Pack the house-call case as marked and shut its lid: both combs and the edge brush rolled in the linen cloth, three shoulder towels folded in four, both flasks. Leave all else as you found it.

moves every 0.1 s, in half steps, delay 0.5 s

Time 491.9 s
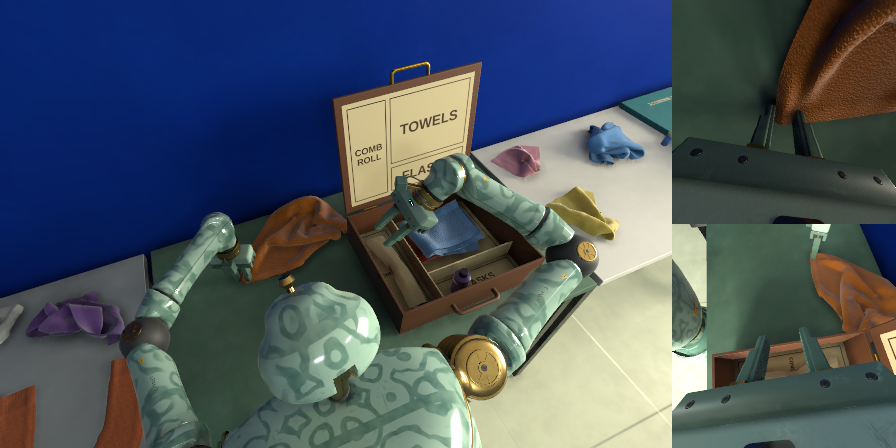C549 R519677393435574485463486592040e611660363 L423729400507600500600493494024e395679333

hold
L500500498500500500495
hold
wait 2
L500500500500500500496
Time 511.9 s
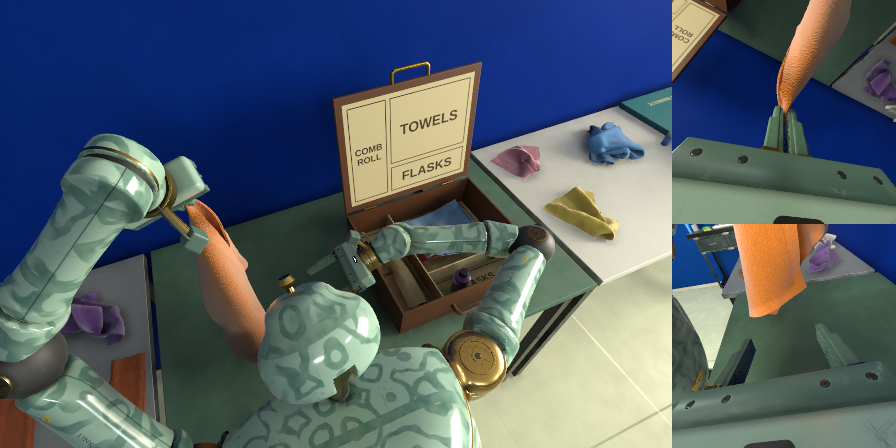C549 R479693369413538468463491592080e598668376 L435605356490578562412522459004e396613297

L500498498
hold
hold
hold
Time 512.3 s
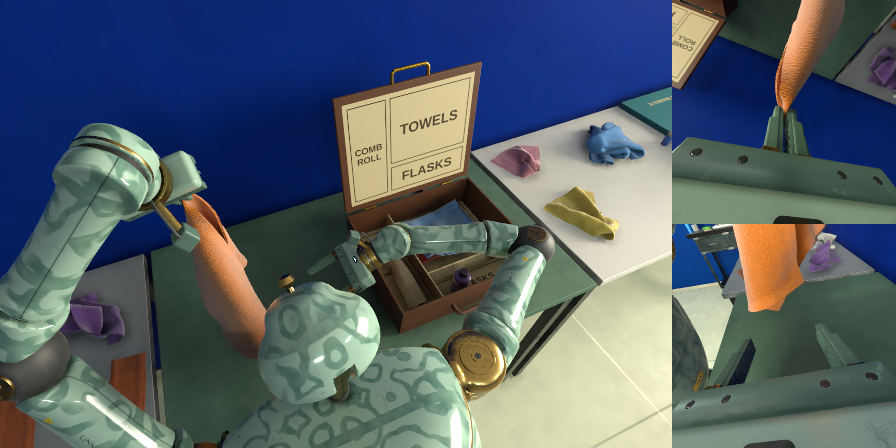C549 R479694369413538468463491592080e599668377 L435602356490578562408516465004e398611296

hold
hold
hold
hold
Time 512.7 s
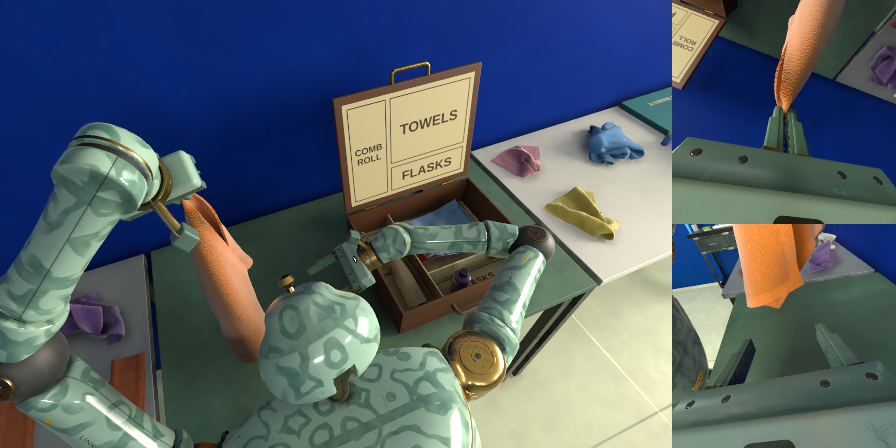C549 R479693369413538468463491592080e599668377 L435602356490578562408516465004e398611296

hold
hold
hold
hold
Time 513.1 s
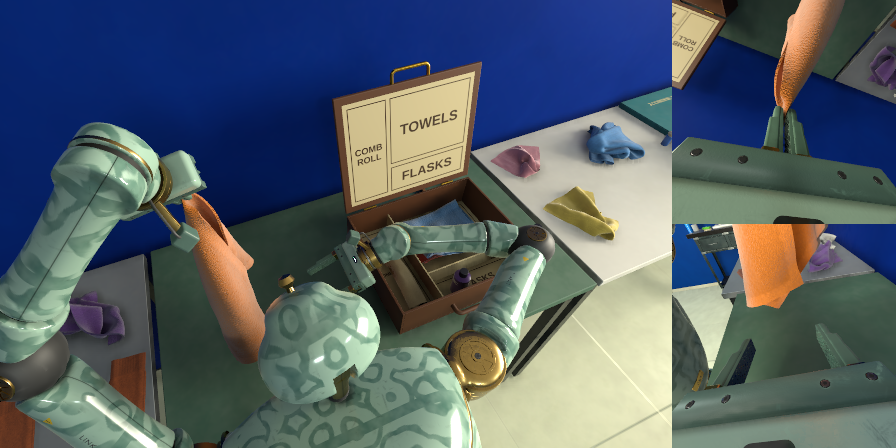C549 R479693369413538468463491592080e599668377 L435602356490578562408517465004e398611296

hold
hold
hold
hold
